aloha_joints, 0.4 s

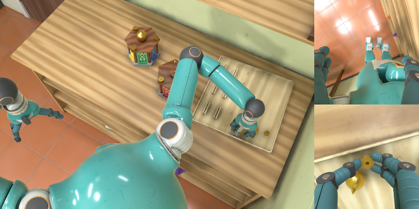R joints 96 57 124 127 98 79 -6, 36 -562 45, -1 -1 -100, 92 39 -1, 15, tips 0 -17 145, 12 16 146, -12 14 146. L joints 131 72 -58 121 -47 106 -1, 300 146 377, 0 0 -100, 0 -100 0, 126, tips 0 75 145, 12 -74 147, -12 -74 147. Torso joints 437. Base. Camera -225 -51 1257, 41 -19 -89, -47 -88 -3
[2.279, 1.249, -1.012, 2.105, -0.817, 1.851, -0.019, 1.00, 0.000, 0.075, 0.145, 0.012, -0.074, 0.147, -0.012, -0.074, 0.147, 1.678, 0.994, 2.167, 2.212, 1.709, 1.377, -0.110, 0.12, 0.000, -0.017, 0.145, 0.012, 0.016, 0.146, -0.012, 0.014, 0.146, 0.437, 0.000, 0.000, 0.000]

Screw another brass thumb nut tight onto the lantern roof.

[2.279, 1.249, -1.012, 2.106, -0.816, 1.851, -0.020, 1.00, 0.000, 0.075, 0.145, 0.012, -0.074, 0.147, -0.012, -0.074, 0.147, 1.788, 0.798, 2.006, 2.273, 1.630, 1.449, -0.500, 0.00, 0.000, -0.004, 0.139, 0.012, 0.005, 0.143, -0.012, 0.004, 0.142, 0.437, 0.000, 0.000, 0.000]
